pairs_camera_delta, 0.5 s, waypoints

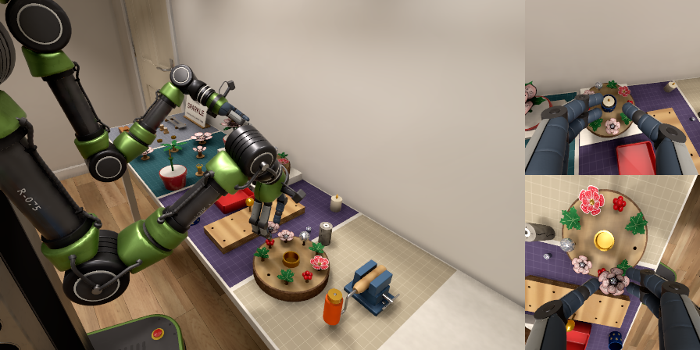R 19 119 726, 1 86 51, -56 43 -71, 36, tips 0 -26 145, 12 27 147, -12 26 147. L -56 -174 1027, 71 40 58, 39 46 -80, 26, tips 0 22 146, 12 -21 147, -12 -21 146. Base. Camera 597, -1 -86 -50

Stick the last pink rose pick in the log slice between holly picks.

R: position x=-11 y=+62 z=-29 rotation rx=-0.4 ry=-0.1 rz=+0.1 grip=-15 thumb thumb_x=+0 thumb_y=+4 thumb_z=-1 index index_x=+0 index_y=-3 index_z=-1 middle middle_x=+0 middle_y=-2 middle_z=+0 | L: position x=+0 y=+0 z=+0 grip=+1 thumb thumb_x=+0 thumb_y=-1 thumb_z=+0 index index_x=+0 index_y=+0 index_z=+0 middle middle_x=+0 middle_y=+0 middle_z=+1 | base forward=+0 left=+0 turn_left=+0.0
